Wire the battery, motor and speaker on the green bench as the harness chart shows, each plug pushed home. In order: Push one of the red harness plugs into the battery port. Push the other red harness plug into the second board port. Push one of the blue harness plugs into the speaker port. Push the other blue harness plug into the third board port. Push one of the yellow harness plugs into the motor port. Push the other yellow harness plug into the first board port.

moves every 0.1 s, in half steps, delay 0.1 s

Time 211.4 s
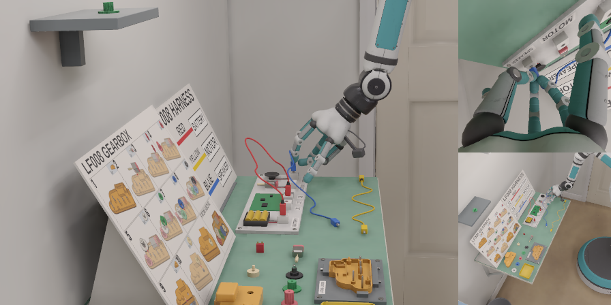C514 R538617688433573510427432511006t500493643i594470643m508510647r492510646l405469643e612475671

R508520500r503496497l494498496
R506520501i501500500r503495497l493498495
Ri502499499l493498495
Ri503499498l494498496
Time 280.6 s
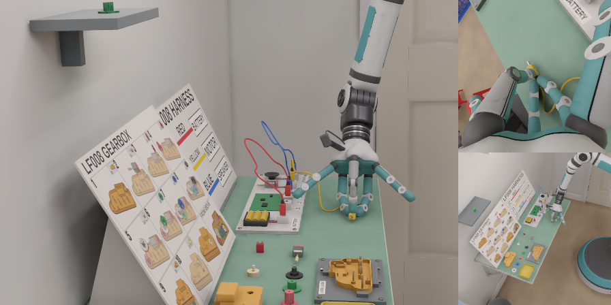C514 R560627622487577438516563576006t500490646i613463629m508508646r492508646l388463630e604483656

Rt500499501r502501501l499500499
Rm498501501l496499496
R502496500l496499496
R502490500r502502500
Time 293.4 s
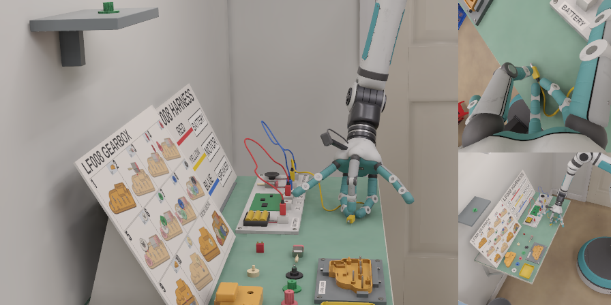C514 R559625618480578441524563574022t500482647i612464630m510517646r490517646l388464629e605480652

hold
hold
hold
R500500500
R500502500t500502500m499499500r501499500
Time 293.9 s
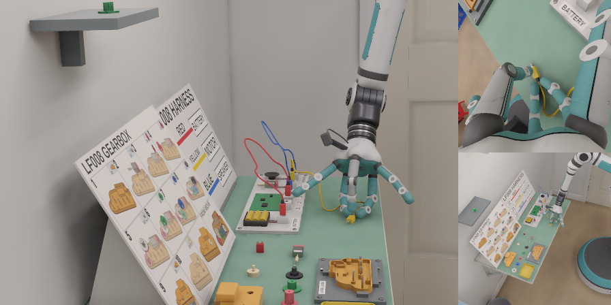C514 R559625618480578441524563574021t500482647i612464630m511515646r489515646l388464629e605480652

R502502500t500506500m498496500r503496500
R502502500
Rt500505500m497496500r503496500
R500502502m497496500r503497500
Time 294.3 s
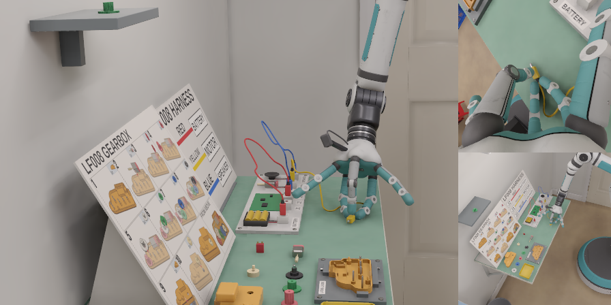C514 R559626618480578441524563574013t500487647i612464630m510512646r491512647l388464629e605481652

Rt500504498m498498499r502498499l500500501
Rt500507496i498501502m496496497r504496497l502500502
R502500500t500499500i501500499m498499500r502499500l500500501
Rt500498501m497499500
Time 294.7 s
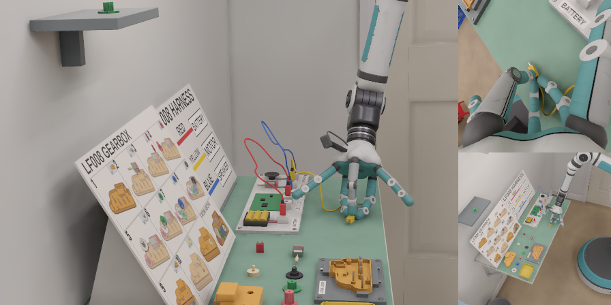C514 R559626618480578441524563574004t500493644i611464631m508509646r492508646l388464630e605481652

Rm497500501r502500501
Rt500499501r503500500
hold
Rm496500499r503501499
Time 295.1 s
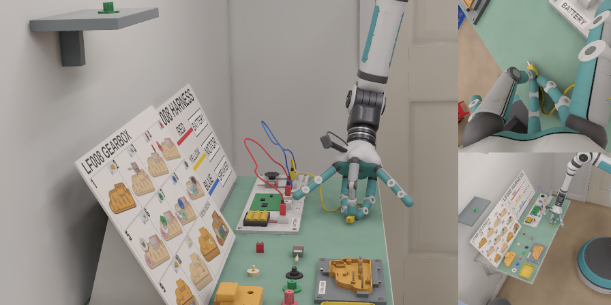C514 R559626618480578441524563574006t500489647i611464631m508508647r492508647l387463629e605481652

hold
Rm496501499r504501499
hold
Rt500499500m497502499r504502499
R502496501t500495500m499505499r501505499
R502492500t500493500m500508499r500508499
Rm501508499r499508499
R500496498t500497500r499506499
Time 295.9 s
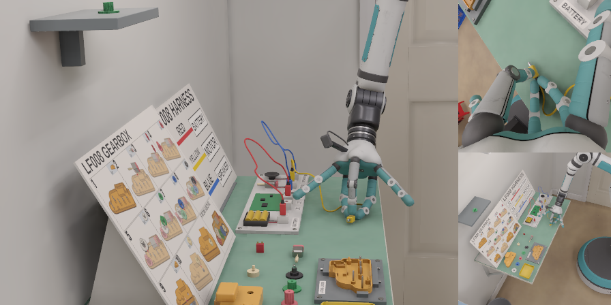C514 R559626618480578441524563574016t500484647i611464631m508514646r492514646l387463629e605480652

R500500498
R500502500m501502500r499502500
Rm502501501
Rr499501501
Rm503501502r499501502
